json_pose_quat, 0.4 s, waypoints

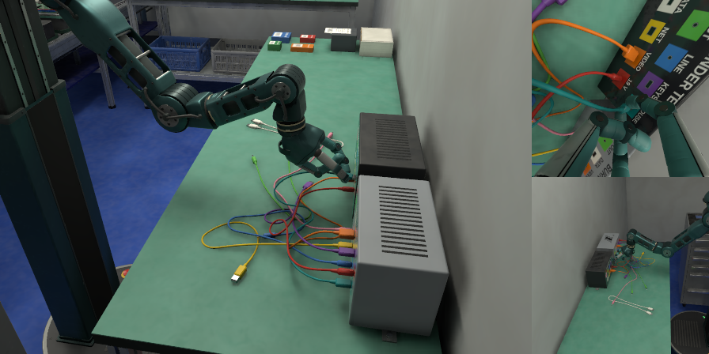R 674 -70 948, 74 5 -67, 67 4 74, 23, tips 0 29 106, 16 9 152, -11 6 151. Base. Camera 660 -893 1488, -15 82 -56, 98 18 -1
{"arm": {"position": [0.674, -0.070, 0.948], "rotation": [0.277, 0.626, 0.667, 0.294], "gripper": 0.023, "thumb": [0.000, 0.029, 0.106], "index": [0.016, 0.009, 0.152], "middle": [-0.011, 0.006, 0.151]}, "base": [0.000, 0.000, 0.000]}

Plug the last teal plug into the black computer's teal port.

{"arm": {"position": [0.687, -0.070, 0.948], "rotation": [0.278, 0.626, 0.666, 0.295], "gripper": 0.008, "index": [-0.002, -0.002, 0.143], "middle": [0.004, -0.002, 0.142]}}
